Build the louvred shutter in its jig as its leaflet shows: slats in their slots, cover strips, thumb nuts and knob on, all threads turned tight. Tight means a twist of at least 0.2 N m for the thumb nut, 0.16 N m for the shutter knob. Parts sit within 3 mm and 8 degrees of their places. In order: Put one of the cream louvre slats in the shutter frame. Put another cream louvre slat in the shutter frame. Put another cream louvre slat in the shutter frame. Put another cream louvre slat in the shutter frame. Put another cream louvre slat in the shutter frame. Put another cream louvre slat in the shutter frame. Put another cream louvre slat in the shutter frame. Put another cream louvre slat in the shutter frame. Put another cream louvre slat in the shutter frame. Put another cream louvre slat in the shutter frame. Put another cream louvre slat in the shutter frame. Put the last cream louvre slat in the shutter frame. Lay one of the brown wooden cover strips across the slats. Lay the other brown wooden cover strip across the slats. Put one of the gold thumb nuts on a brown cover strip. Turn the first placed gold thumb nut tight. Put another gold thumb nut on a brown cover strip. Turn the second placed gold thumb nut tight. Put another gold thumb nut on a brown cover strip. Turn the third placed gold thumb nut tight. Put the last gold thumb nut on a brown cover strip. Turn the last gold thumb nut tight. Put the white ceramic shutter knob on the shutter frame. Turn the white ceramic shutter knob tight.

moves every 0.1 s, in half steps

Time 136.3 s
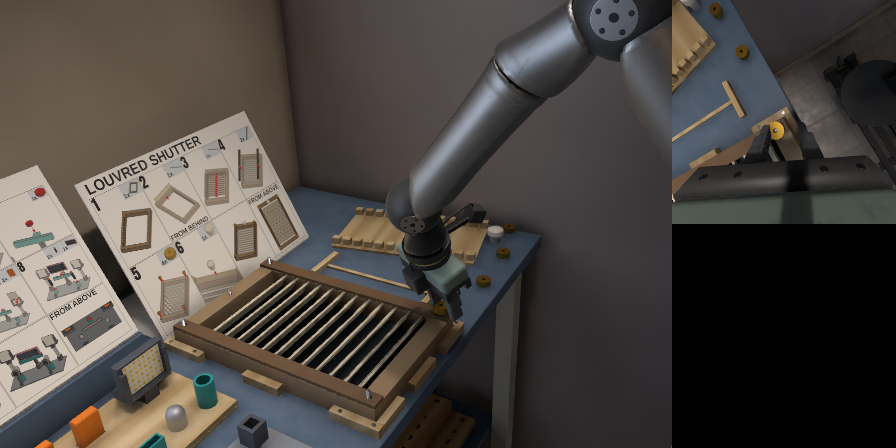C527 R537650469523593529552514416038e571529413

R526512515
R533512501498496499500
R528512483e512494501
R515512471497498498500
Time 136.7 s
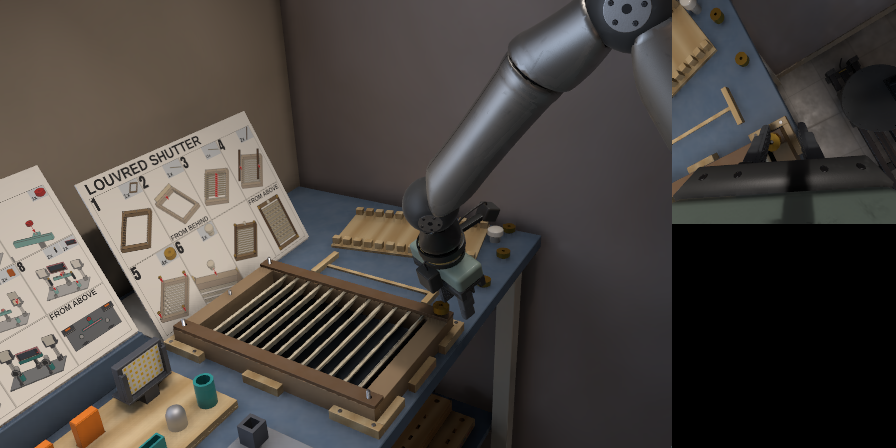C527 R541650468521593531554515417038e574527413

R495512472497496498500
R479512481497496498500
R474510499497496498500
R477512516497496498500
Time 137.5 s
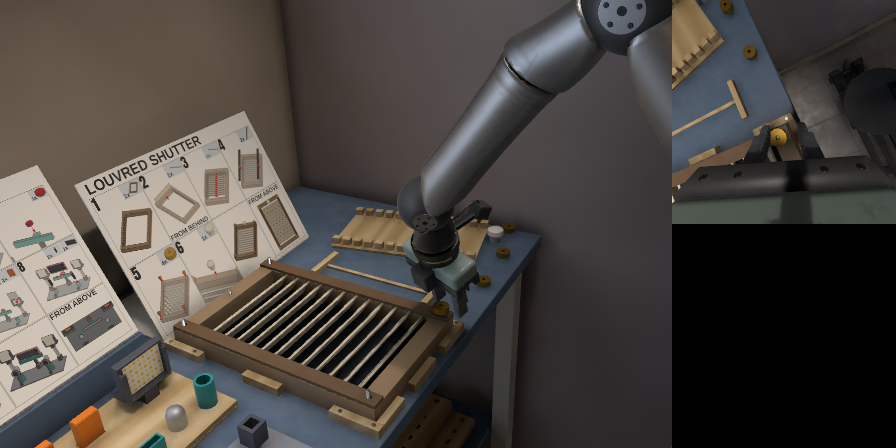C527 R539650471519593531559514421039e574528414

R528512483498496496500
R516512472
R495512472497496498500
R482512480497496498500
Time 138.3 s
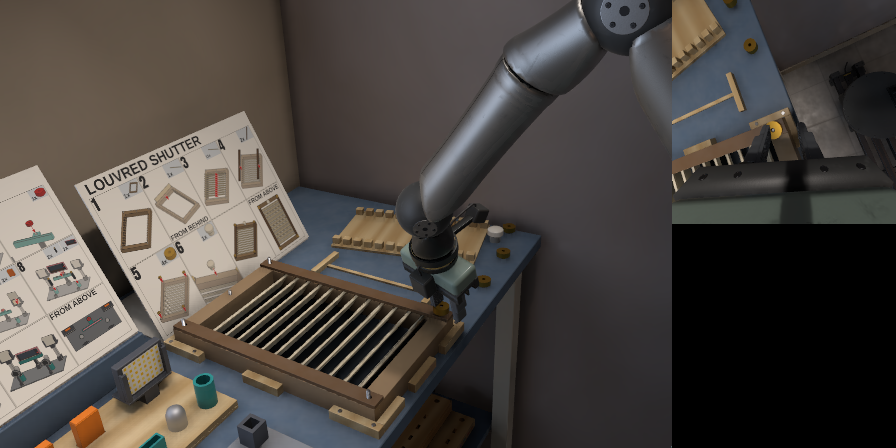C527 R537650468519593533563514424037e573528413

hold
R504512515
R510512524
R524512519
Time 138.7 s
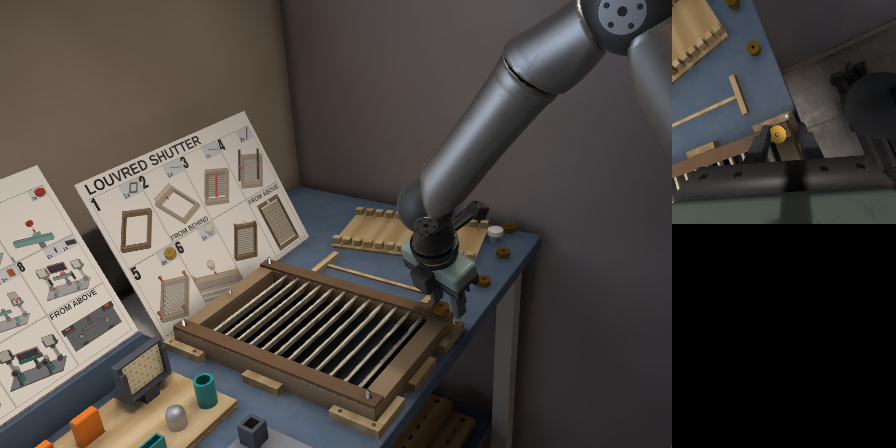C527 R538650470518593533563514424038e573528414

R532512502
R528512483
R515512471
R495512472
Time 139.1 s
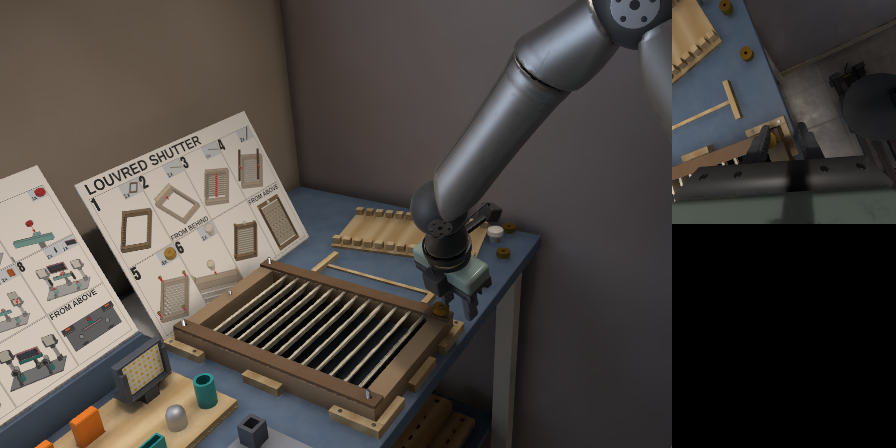C527 R541650468518593533563515424038e575526412

R480512479
R473512496
R474512514
R490512525496498499500e495514528
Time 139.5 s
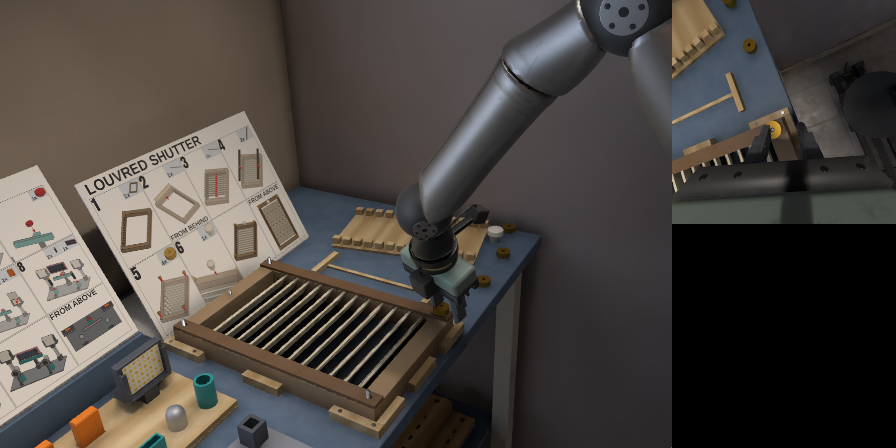C527 R537650468519593533563514423037e573528412

R508512527
R525512520
R534512504
R530512484
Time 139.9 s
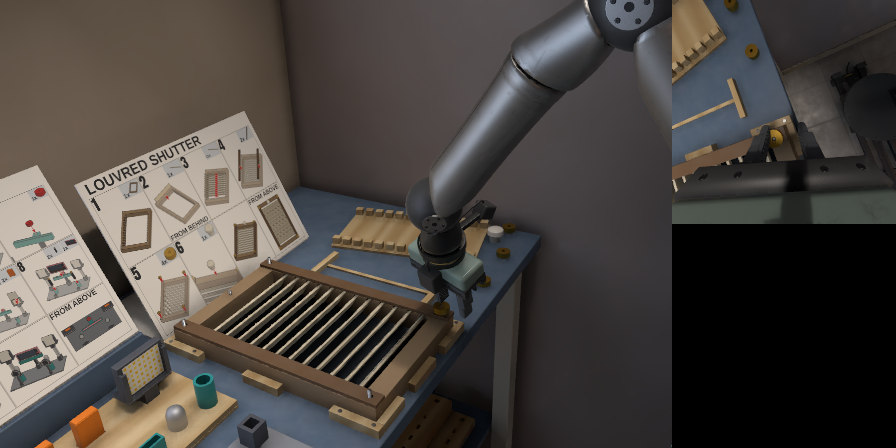C527 R540650470517593533564515424039e575527414

R516512472
R496512473
R481510478495502497500
R479504488485500504500
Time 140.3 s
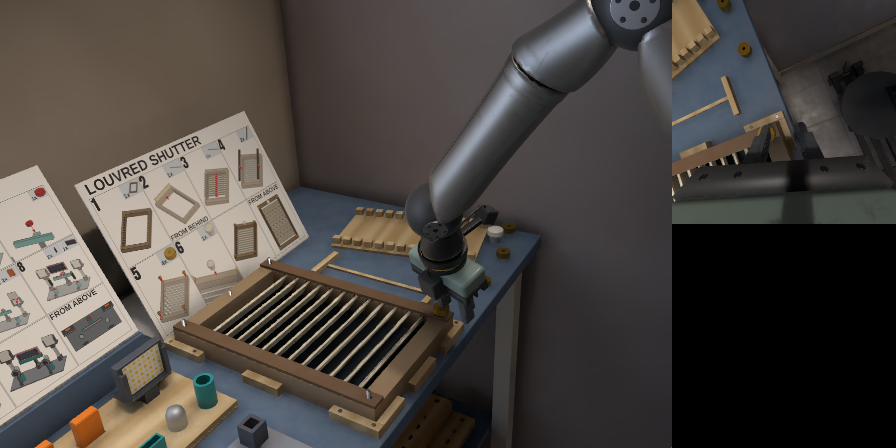C527 R539650466518593531562514423038e575526412

R486498500472500513500
R489498512469502517500
R489498517470502516500
R484502520472502517500
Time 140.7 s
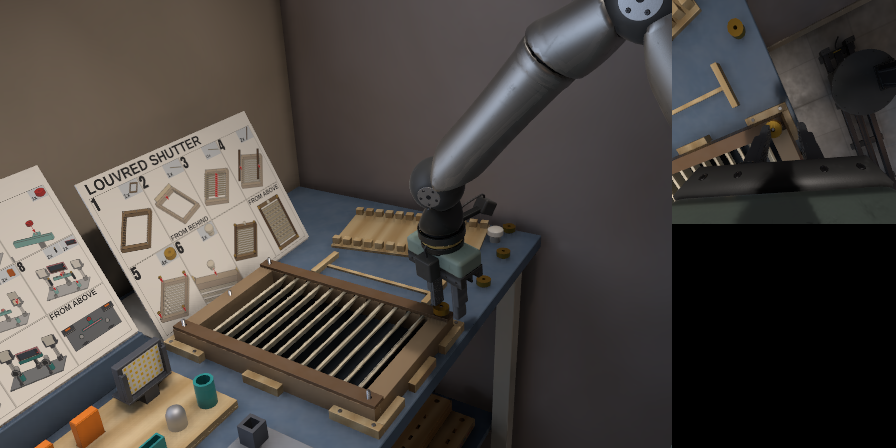C527 R536650468507599510561504421038e581527420

R481504524473502518500
R490508515483500510500
R497514505
R500516500
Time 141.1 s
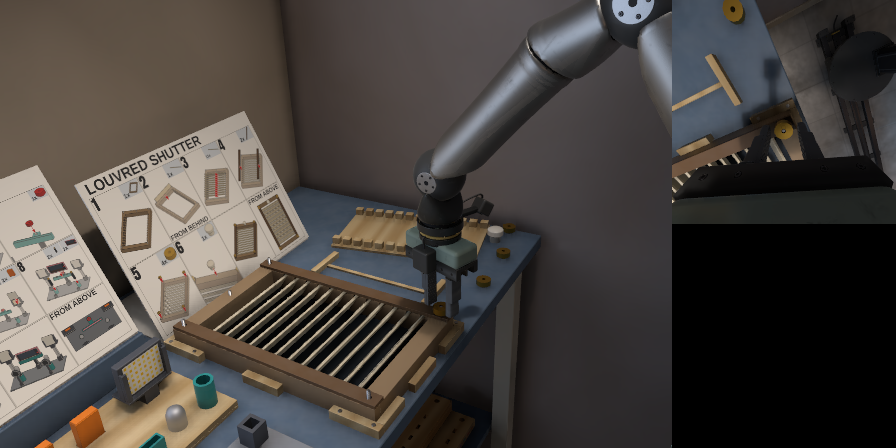C527 R534652471501600500560500420038e583530428

R502514501
R500510500
hold
R500500500
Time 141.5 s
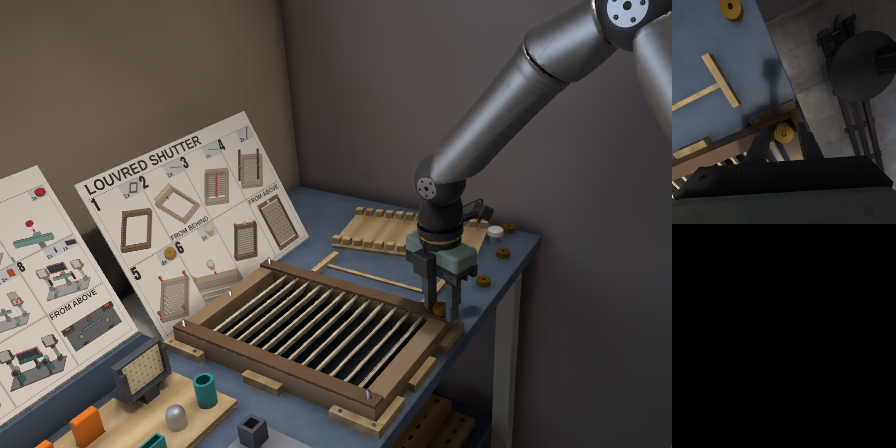C527 R535654471501600500560500420038e583531429

R500500500500500500462
R500500500
hold
hold
R500500500500504500500
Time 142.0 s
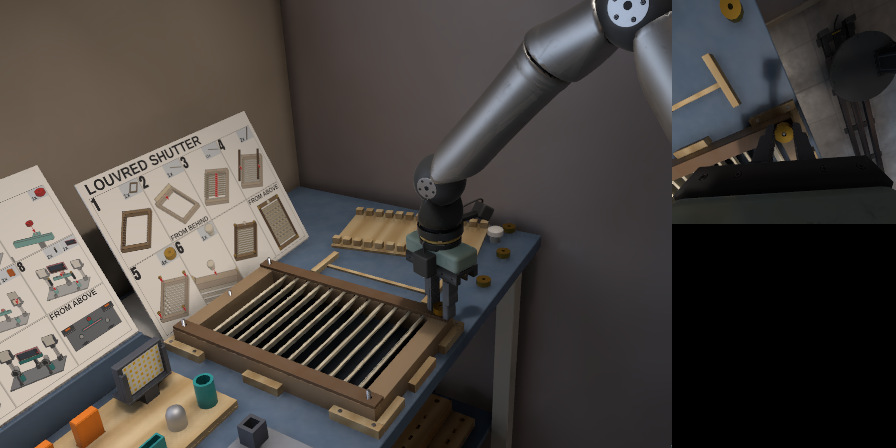C527 R535654471501600500560500420024e583531429

R500500500500524500500
R500500500500546500500
R500500500500558500500e493498493
R500500500500556500500
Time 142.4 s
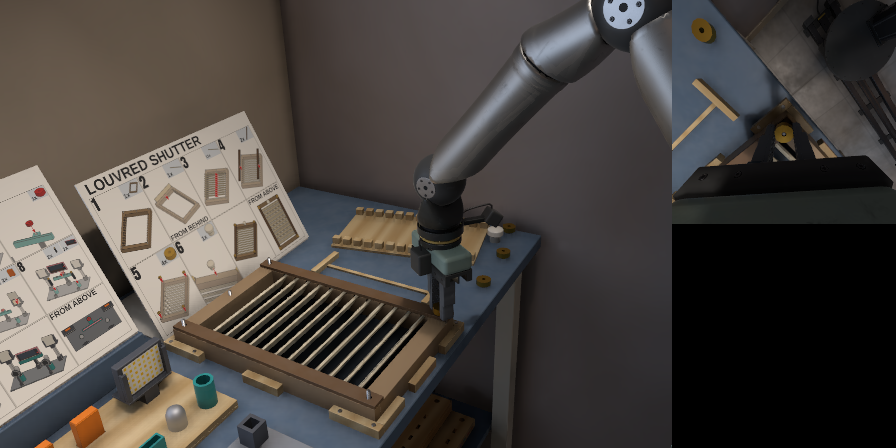C527 R535654471501600500530500405024e581531428

R500500500500534500500
hold
R500500500500504500500
hold
R500500500500504500514
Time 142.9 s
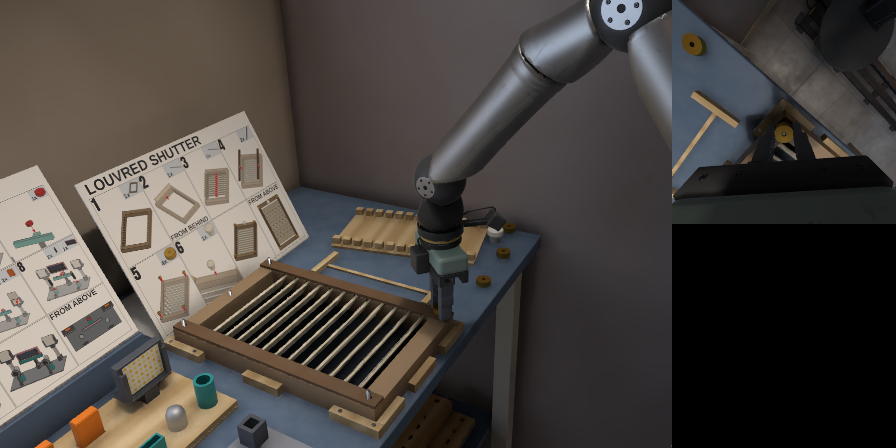C527 R535654471501600500522500402024e580531427

hold
hold
hold
R500496500500500500500
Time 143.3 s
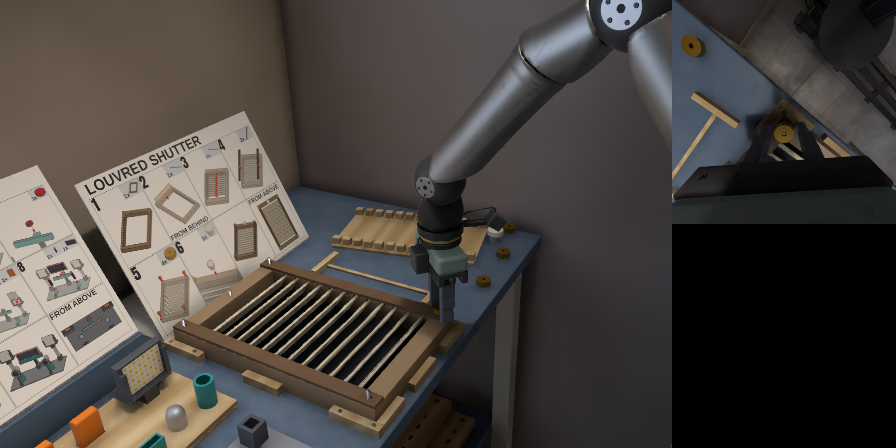C527 R535653471501600500520500402038e580531427

R502478501500494500500
R504460505500488500500
R513462521500480500500
R525476538500470500500
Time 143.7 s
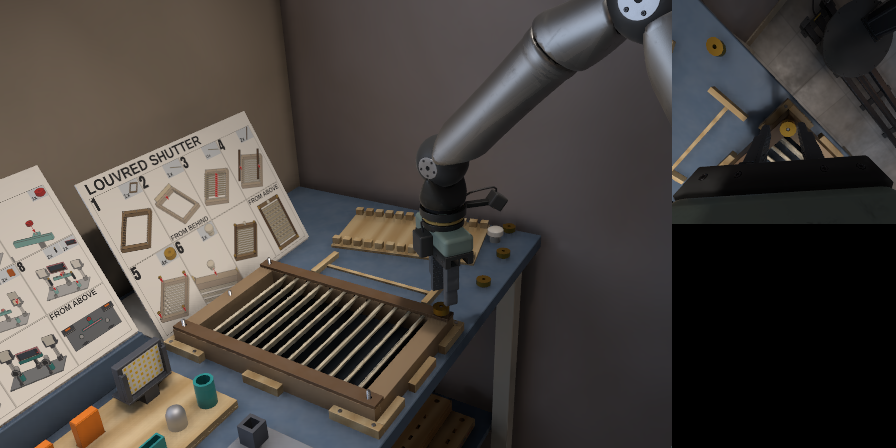C527 R537646474501600500532500405038e584528425

R537492552500466500500
R543502561500466500500
R544506564500466500500
R544508564500466500500
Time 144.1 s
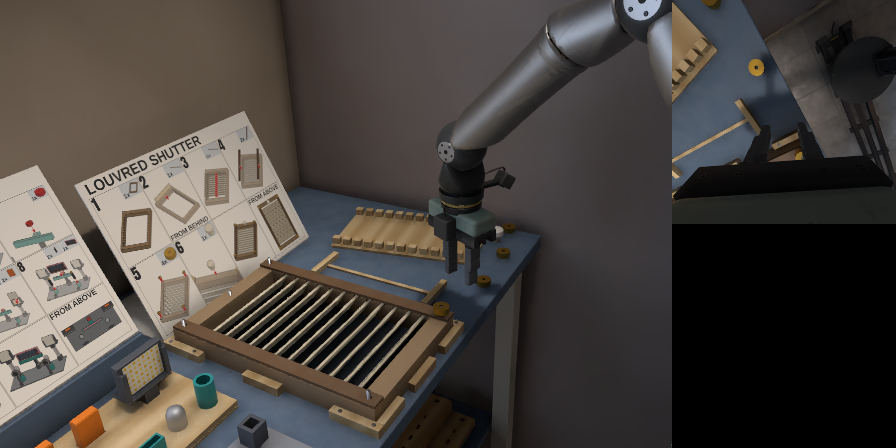C527 R546647487501600500556500417038e589530432

R544506564500466500500e530518542
R544510564500466500500
R541518557500472500500
R535528548500478500500
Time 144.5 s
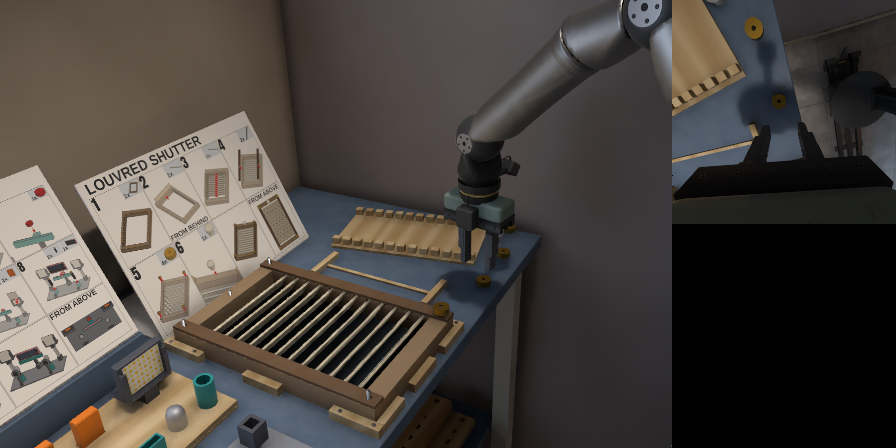C527 R555650500501600500574500433038e595535441

R527534538
R520532528
R510520517
R504508505500500500500
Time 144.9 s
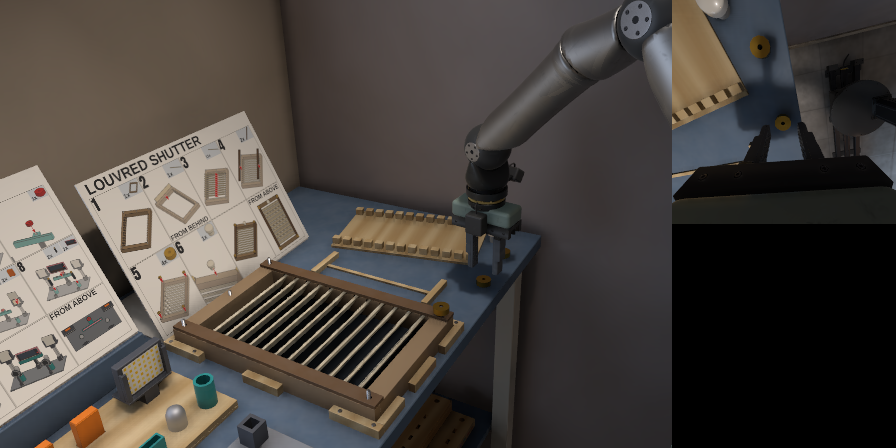C527 R559655506500600500576500435038e596539446

hold
hold
hold
R497508501500498500500
R497520501
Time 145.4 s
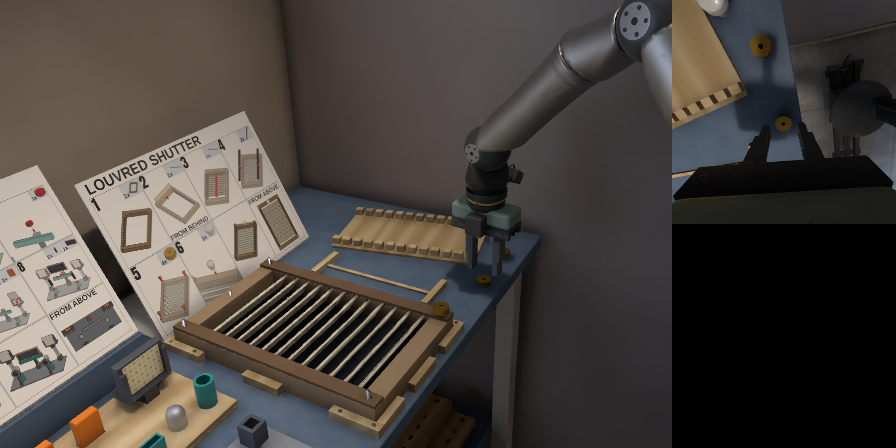C527 R559657506500600500576500435038e596540447

R497528501
R500530500
R500528500
R500522500
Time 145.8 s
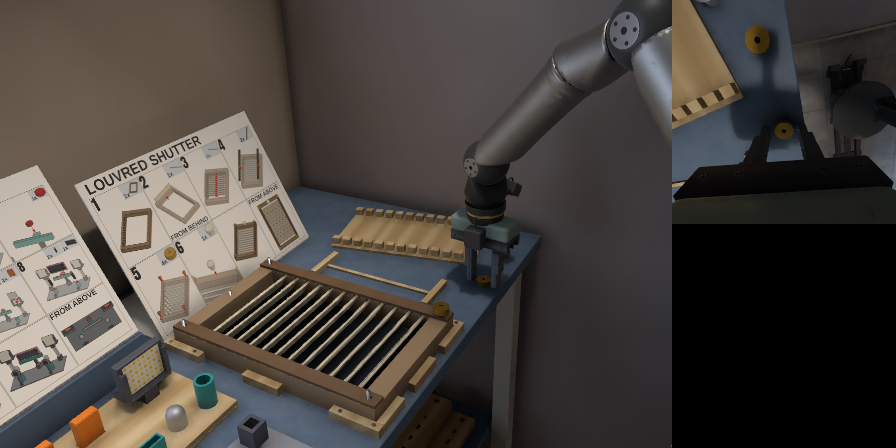C527 R559663506500600500576499435038e594542449

R500512500
R502504501
hold
R500500500500500500462
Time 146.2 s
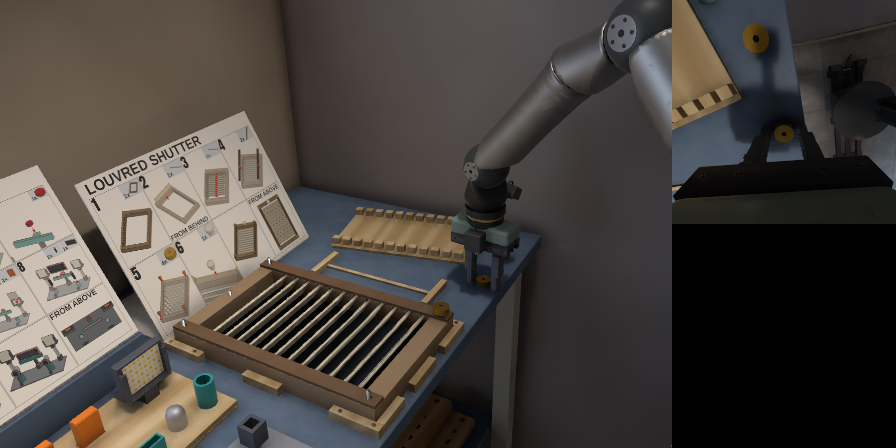C527 R559664506500600500576500435038e594543450

hold
hold
hold
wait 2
R496476502500498500500
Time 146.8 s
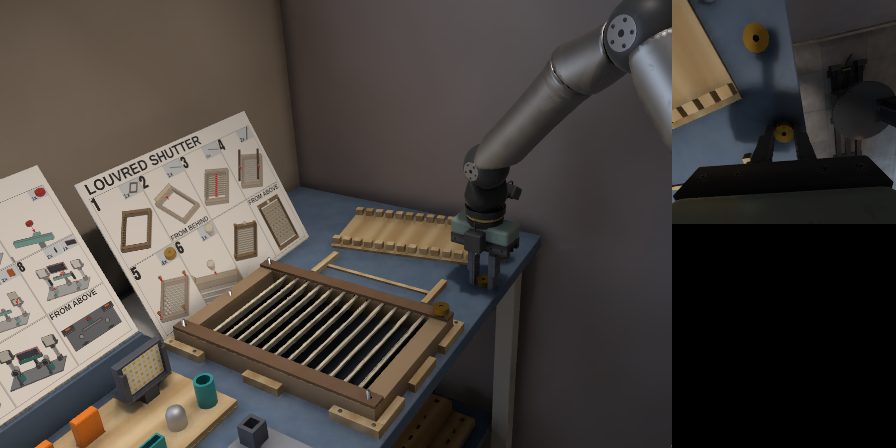C527 R559664506501600500576499436025e594543450

R489452505500496500500
R473432508500488500500
R455426506500480500500e501484484
R443444473500476500500
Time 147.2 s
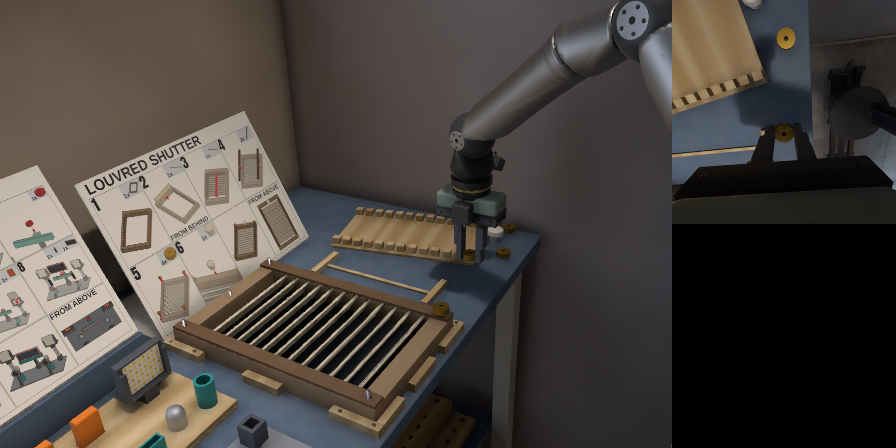C527 R551649506500600500583500444025e594539446

R439470437500478500500
R438486417500478500500
R441494412500478500500
R443498410498478499500
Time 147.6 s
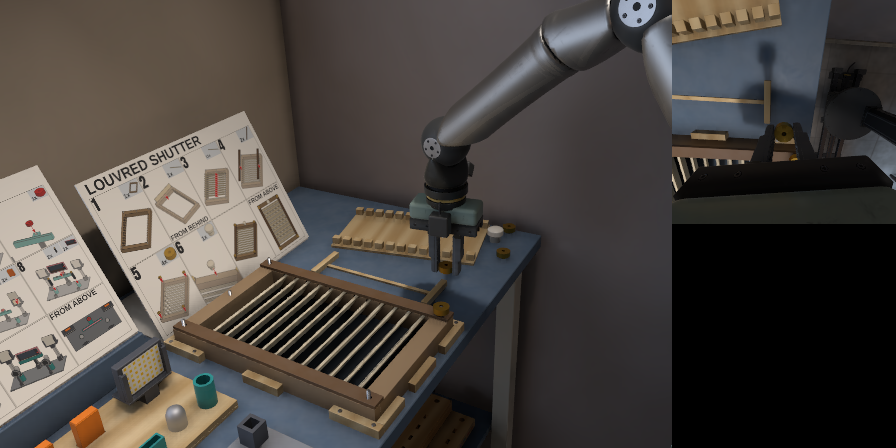C527 R538646488500600500591500459025e590534438

R441498412498480499500e481486470
R443498413500480500500e483488472
R444498411500480500500e479490471
R443498410498480499500
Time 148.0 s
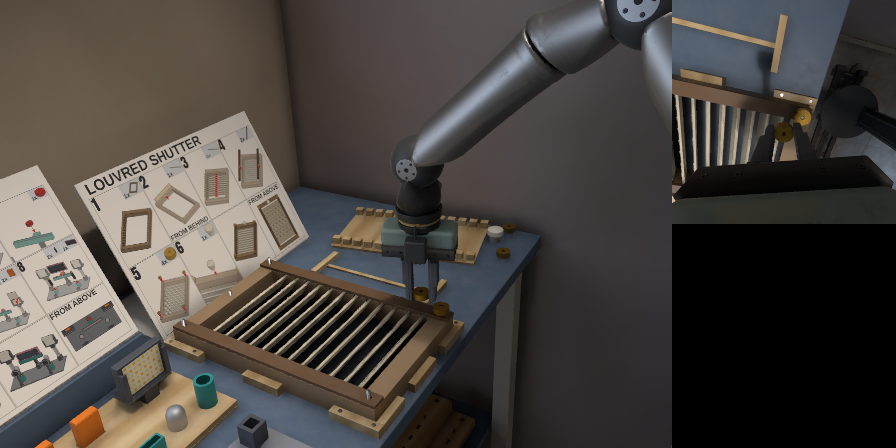C527 R525646469501600500597499474025e585531431

R441496412500480500500
R443496410499480502500
R443498410499478502500
R443498413500478500500
